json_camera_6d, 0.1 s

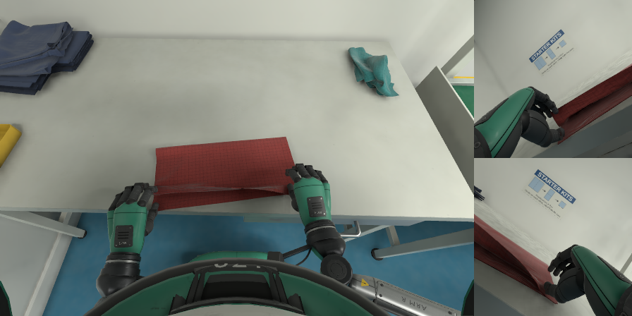R 136 57 541, -8 -24 97, -6 -97 -24, 20, tips 15 30 124, 21 65 125, 4 64 126, -13 65 122, -27 67 109. L -202 94 511, -1 -34 94, 2 94 34, 28, tips 17 -21 125, 22 -64 125, 4 -65 125, -13 -65 122, -28 -67 110. Base. Head 0 54. Camera 1303, 0 -50 -87
{"right": {"position": [0.136, 0.057, 0.541], "rotation": [-0.995, 0.079, -0.065, -0.061, -0.968, -0.242], "gripper": 0.020, "thumb": [0.015, 0.030, 0.124], "index": [0.021, 0.065, 0.125], "middle": [0.004, 0.064, 0.126], "ring": [-0.013, 0.065, 0.122], "little": [-0.027, 0.067, 0.109]}, "left": {"position": [-0.202, 0.094, 0.511], "rotation": [1.000, -0.025, 0.001, 0.023, 0.941, 0.338], "gripper": 0.028, "thumb": [0.017, -0.021, 0.125], "index": [0.022, -0.064, 0.125], "middle": [0.004, -0.065, 0.125], "ring": [-0.013, -0.065, 0.122], "little": [-0.028, -0.067, 0.110]}, "base": [0.000, 0.000, 0.000], "head": [-0.001, 0.949]}

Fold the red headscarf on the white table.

{"right": {"position": [0.138, 0.059, 0.544], "rotation": [-0.995, 0.082, -0.059, -0.065, -0.969, -0.239], "gripper": 0.031, "thumb": [0.008, 0.018, 0.125], "index": [0.021, 0.065, 0.125], "middle": [0.004, 0.064, 0.126], "ring": [-0.013, 0.065, 0.122], "little": [-0.027, 0.067, 0.109]}, "left": {"position": [-0.204, 0.098, 0.511], "rotation": [1.000, -0.026, 0.001, 0.024, 0.938, 0.347], "gripper": 0.032, "thumb": [0.011, -0.018, 0.125], "index": [0.022, -0.064, 0.125], "middle": [0.004, -0.065, 0.125], "ring": [-0.012, -0.065, 0.122], "little": [-0.027, -0.067, 0.110]}, "base": [0.000, 0.000, 0.000], "head": [-0.001, 0.948]}
